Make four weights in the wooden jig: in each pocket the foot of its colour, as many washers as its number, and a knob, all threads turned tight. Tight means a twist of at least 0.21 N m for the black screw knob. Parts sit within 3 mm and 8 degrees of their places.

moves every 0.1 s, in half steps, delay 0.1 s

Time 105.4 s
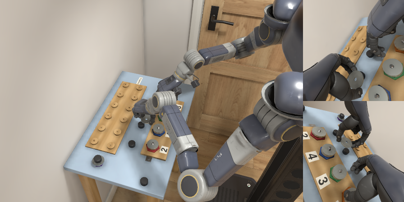C545 R515713461500600500403500475051t515514625i524580625m506580625r490540566l479539560e605674511 L495712435499600501567501426042t515482624i524425625m506426625r490457556l478458551e534678341

R504508507 L545514481
R503504503 L526514490500504498500
L513508495
hold
hold
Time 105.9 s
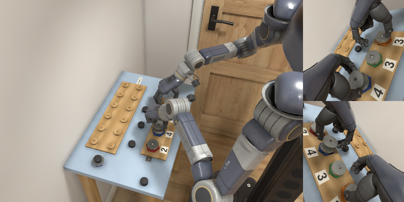C545 R516715463500600500403500475051t515514625i524580625m506580625r490540566l479539560e607674511 L505715431500600500564500423042t515482624i524425625m506426625r490457556l478458550e543682337

hold
hold
hold
L500500500
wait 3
L502502500
L502508500
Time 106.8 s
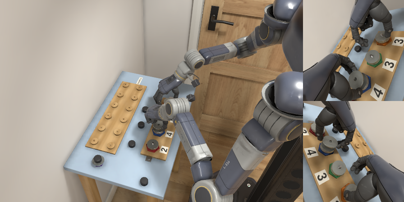C545 R516715463500600500403500475051t515514625i524580625m506580625r490540566l479539560e607674511 L505716431500600500564500423042t515482624i524425625m506426625r490457556l478458550e543682337

L501516498
L501520498
L502516500
L501510498
hold
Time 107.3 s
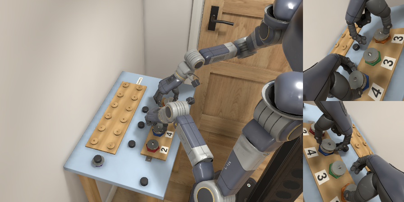C545 R516715463500600500403500475051t515514625i524580625m506580625r490540566l479539560e607674511 L505720431500600500564500423042t515482624i524425625m506426625r490457556l478458550e544683337

hold
hold
Rt500505500i500495500m500495500 L502500500t501495500i500502500m500502500
Lt500501500i500501500m500501500
Rt500505500i500495500m500495500 L502500500t500502500i500498500m500498500
Rt500504500i500496500m500496500 Lt500503500i500497500m500497500
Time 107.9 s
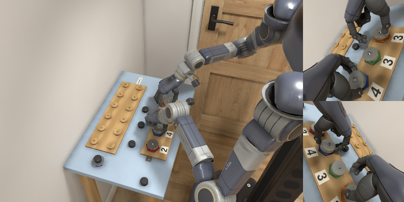C545 R516715463500600500403500475043t515518625i524576625m506576625r490540566l479539560e607674511 L505720431500600500564500423044t515484625i524425625m506425625r490457556l478458550e545683337

Rt500504499i500498500m500498499l500500499 Lt500503500i500496500m500496500
Rt500502500i500498500m500498500 Lm500497500
Rt500503500i500498500m500498500 Lt500501500i500498500m500497500r500501502l500501501
Rt500499500i499500500m500501500 Lr500502506l501502505
R500492500t500499500i500499500m501500500l500500501 L502492500i500499500r500502504l500502504
R496478499t500499500e486488511 L502482500r500501507l501502506
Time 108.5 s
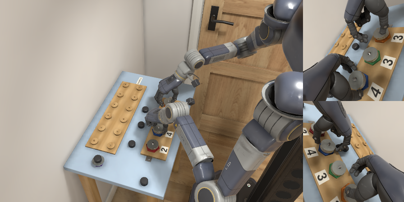C545 R516715463500600500403500475035t515522624i524572625m506572625r490540566l479539559e607674511 L505720431500600500564500423051t515487624i524421625m506420625r490458558l478459552e545683337

R489468498 L499470496r500501505
R480468501 L494462493r500501505l501501504
R467480502 L483458490e472482494
R459496501 L469456481500498500500e467478489
R453512501 L454466472e474478486
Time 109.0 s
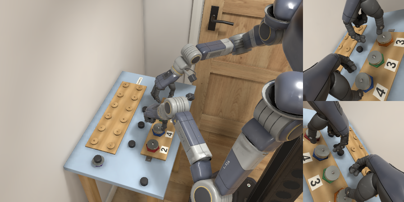C545 R511708463500600500403500475036t515521624i524572625m507572625r490540566l478539560e600671514 L503712430500600500564500423052t515487624i524420625m506420625r490460566l479461559e541681336

R453526501 L443486466e483480481
R453534503 L435512462e493486479
R453536503 L433540458e502494481
R457532502 L437550461500498502500e505496486
R463528501 L447546467
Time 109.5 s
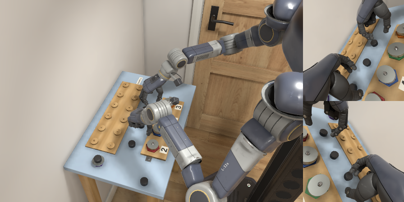C545 R497715464501600500403501475036t515521624i524572625m507572625r490540566l478539560e589670512 L487712421501600500564500423052t515487624i524420625m506420625r490460566l479461559e537676332

R474520502 L462534478
R486512501 L478520485
R494504499 L490508492
L498502499500498500500
L502500500
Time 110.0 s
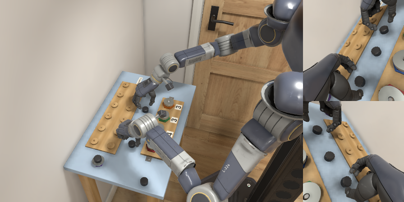C545 R490721464501600500403500475036t515521624i524572625m507572625r490540566l478539560e584670509 L478721415500600500565500424052t515487624i524420625m506420625r490460566l479461559e538676330

hold
hold
R502500500
hold
L502498501
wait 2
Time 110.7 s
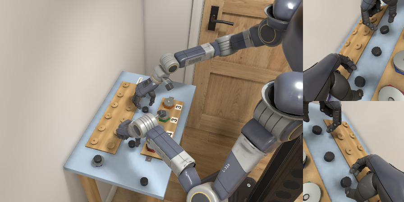C545 R490721464500600500403500475036t515521624i524572625m507572625r490540566l478539560e584670509 L478721415500600500565500424052t515487624i524420625m506420625r490460566l479461559e538676331

hold
R504516499 L501516498t500495500i500505500m500505500
R503532497 L499532496
R501530498 L500530498t500495500i500505500m500505500
R502518500 L500518500t500496500i500504500m500504500
R502508500 Li500502500m500501500
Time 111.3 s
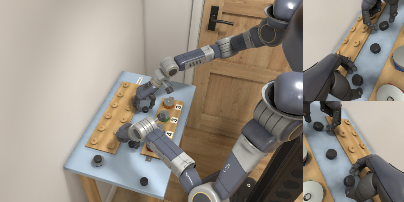C545 R490726464500600500403500475036t515521624i524572625m507572625r490540566l478539560e585672508 L477726415500600500565500424043t515482625i524425625m506424625r490460566l479461559e539677331

Lt501493499i500504499m500503499r500500498l500499499
Lt500499500i500501500m500501500r499500500l500500501
Lt500495499i500503499m500503499r500500499l500499500
Rt500504500i500496500m499496500 Lt500498500i500503500m500503500r500500501l500500501
Rt500505500m499495500 L501500498t500496500i500504500m500510500
Rt500505500i500495500m500495500 Lm500504501
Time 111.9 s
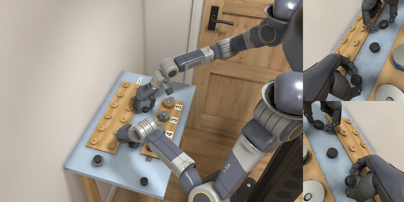C545 R490727464500600500403500475035t515522624i524571625m507572625r490540566l478539560e585672507 L477727415500600500565500424031t515476624i524430625m506429625r490460565l479461559e539677332

R502496500t500504500i500495500m500495500 Lt500497500i500503500m500504500
Rt500504500i500495500m500495500 Lt500502500i500504500m500499500
R502498500t500501500i499500500m500499500
Rt501506498i499499499m500499499r500500499l501500499 Lt499500500i500499500
Rt501511497i499497499m500497498r500500497l501500497 Lt500494499i500500499m500503499
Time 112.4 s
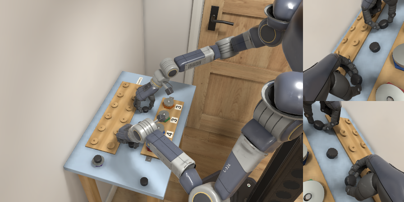C545 R490727464500600500403500475026t515525625i524566626m506566626r490540566l478539560e585672508 L477727415500600500565500424027t515476624i524435625m506433625r490460566l478461559e539677331

R502498500 L502498500t500493499r500500497l501500497
R502488500i500494499m500495498r500500497 L502488500
R504476499500498500500r500500497l501500497 L502476500t500495499i499502500r500500497
R506466499500490500500 L506466499500492500500t500495499i499503500m500503499r500500497l500500498
R511460493500480500500r500500497e493474522 L512462497500484500500t500494499r500500497l500500498
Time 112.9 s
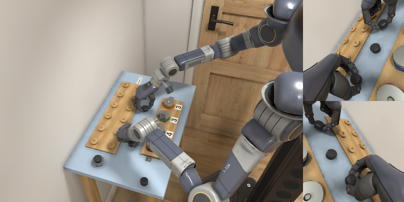C545 R491724464500600500403500474024t515527624i524566625m506566625r490540562l479539557e585671508 L477725415500600500565500424025t515473624i524433625m506434625r490460563l479461557e539677331

R520456489500472500500r500500497l500500498e496470528 L522456497500478500500m500504499l500500498
R533454482500466500500e500472527 L534452494500472500500r500499497l501499498
R545454475500462500500m500496499r499501497l500500498e506474525 L546454493500470500500t500493499i500504500l501499498
R552458469500462500500 L553460491500470500500t500492498i500504499m500504498l500499498
R556474466500462500500 L557480489498470500500t500491498m500505499r499499498l500499498e535522510
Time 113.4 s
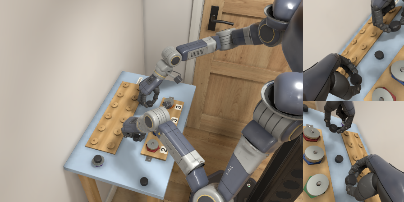C545 R497713460500600500414500449024t515527624i524566625m506566625r491540558l479539553e586664515 L484713414500600500580500441024t515473624i523434625m506434625r491459559l479460554e543680332

R554494467500462500500r500501499l500501499 L557502489498468500500t501490498i499505499m500506499e544526512
R545514473500462498500 L549516490500468500500l500499499
R538524477500464498500 L539522493500470498500m500506498r500499499l500499499
R525520486500470500500 L528520495500476498500
R515512492498476500500t500508498r500502499l500501499 L518512498500482500500
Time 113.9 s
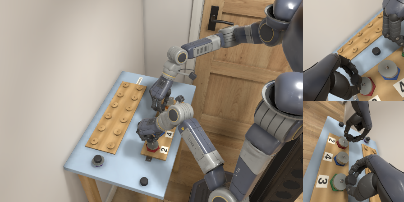C545 R510712452500600500438500422024t515527624i524566625m506566625r490541557l479540552e589663517 L497713411500600500594500467023t515473624i524435626m506435626r490458557l478459552e556688336

R507506494 L508504498498490500500
R503500497
L501500498
hold
R502500500 L504500499
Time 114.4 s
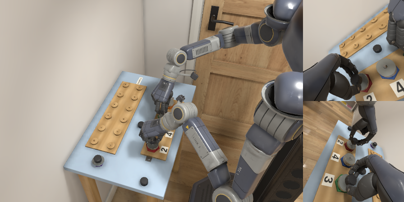C545 R512714451500600499446500416024t515527624i524566625m506566625r490543556l478541551e589664517 L499715411500600500597500476023t515473624i523435625m506435625r490458557l478458551e559689338

R502502500 L502504500
R502506500 L502508500
R502508500 L501508498
R502508500 L501508498
R502506500 L502508500
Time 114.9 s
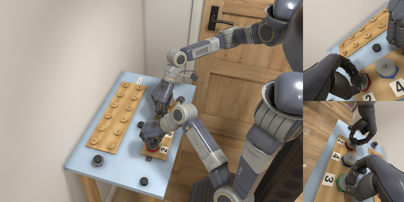C545 R512716451500600499446500416024t515527624i524566625m506566625r490543556l478541551e589664516 L499716411500600500597500475023t515473624i523435625m506435625r490458557l478458551e560690338

R502506500 L502506500
Lt499490498r500499499
hold
R502500500502498500500
hold
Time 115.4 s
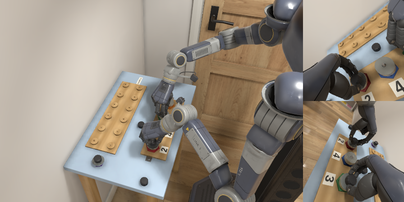C545 R512717451500600500446500416024t515527624i524566625m506566625r490543556l478541551e589665516 L499717411500600500597500475023t515473624i523435625m506435625r490457556l478458551e561690338

R502500500500500500500
R502500500500508500500 L501500498500506500500
R502502500502538500500 L501502498500538500500e484482459
R503504497502572500500 L502504500500574500500
R503502497500588500500 L503506497500590500500
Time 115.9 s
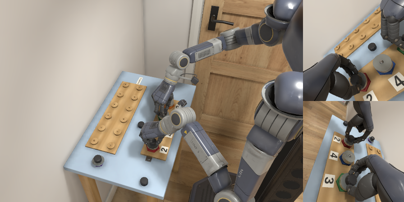C545 R512717451500600501431501428023t514528624i524566625m506566625r490543556l478541551e591666516 L499718411500600499590500457023t515473624i523435625m506435625r490457556l478458551e559688334

R501502498500594500500 L503506497501594498500
R501502498500596500500 L503506497501596498500
R501500498500598500500t503508499 L501504498500596500500
R501500498502598500500 L501504498500596500500
R502502500502596500500e468536417 L500502498501596498500
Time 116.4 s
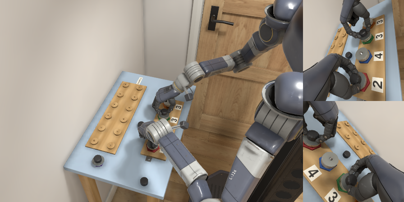C545 R512717451500600499400500508024t514527624i524565625m506566625r490543556l478541551e600683498 L499718411500600499523499403022t515472624i523435625m506435625r490457556l478458551e540668316

R502502500502596500500 L500502498501596498500
R502502500502596500500e427500452 L500502500500596500500
R502502500502596500500t503509498i498496499 L502502500500596500500
R501502498502594500500 L502502500502592500500
R501500498502568500500 L502502500502568500500
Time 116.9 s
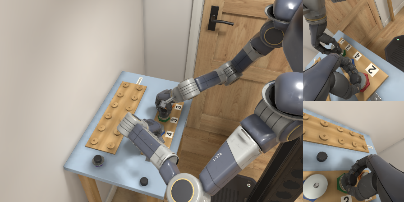C545 R512717451500600500444500583024t515527624i524565625m506566625r490543556l478541551e585687481 L499718411500600500438500421022t515472624i523435626m506435625r490457556l478458551e522658327

R503500497500538500500 L502502500500540500500
R504500499500524500500 L502500500498524500500
R499496496498520500500e495504468 L502500500498520500500
R499498496498518500500e517518441 L502502500500520500500
R502500500500518500500e525520430 L502502500500520500500
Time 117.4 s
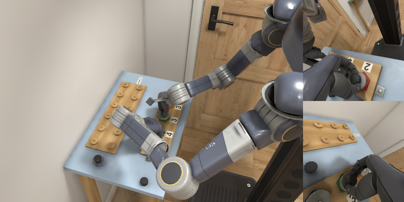C545 R511717451500600499475500597024t515527624i523566625m506566625r490543556l478541551e577686473 L499718411500600500416500446022t515472624i523435626m506435625r490457556l478458551e516655336

R504502499502520500500e518514436 L502500500500520500500
R504502499502520500500e511506442 L502502500498520500500
R502500500500518500500e508502447 L502502500498520500500
R502500500500516500500e504500456 L502500500500516500500
L502500500500508500500
